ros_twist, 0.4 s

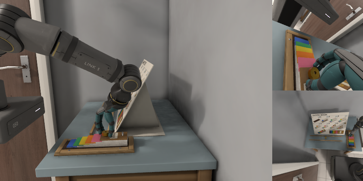R 449 -15 832, 0 0 -100, -71 71 0, 32, tips 13 17 104, 20 61 105, 5 62 105. Base. Camera 533 -649 1101, 3 98 -20, 100 -4 -3

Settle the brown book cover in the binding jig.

twist: {linear: {x: 0.000, y: 0.000, z: 0.000}, angular: {x: 0.00, y: 0.00, z: 0.00}}
gripper: {position: 0.021}
thumb: {thumb_x: -0.003, thumb_y: 0.015, thumb_z: 0.000}
index: {index_x: 0.000, index_y: -0.016, index_z: 0.000}
middle: {middle_x: 0.000, middle_y: -0.015, middle_z: 0.000}
cmd_vel: {linear: {x: 0.000, y: 0.000}, angular: {z: 0.000}}
